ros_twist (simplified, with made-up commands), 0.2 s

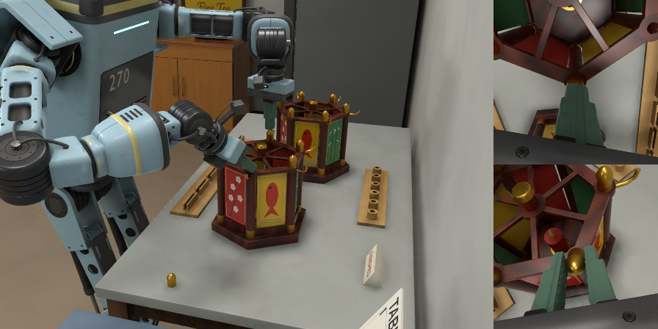R 453 -146 217, 35 65 -67, 88 -47 0, 19. L 450 63 240, 1 1 -100, -95 30 0, 0. Base. Camera 765 -1131 690, -27 87 -42, 95 30 0

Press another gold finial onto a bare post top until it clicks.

right_twist: {linear: {x: -0.010, y: -0.016, z: 0.038}, angular: {x: -0.19, y: 0.10, z: 0.00}}
right_gripper: {position: 0.000}
left_twist: {linear: {x: 0.000, y: 0.000, z: 0.000}, angular: {x: 0.00, y: 0.00, z: 0.00}}
left_gripper: {position: 0.000}
cmd_vel: {linear: {x: 0.000, y: 0.000}, angular: {z: 0.00}}
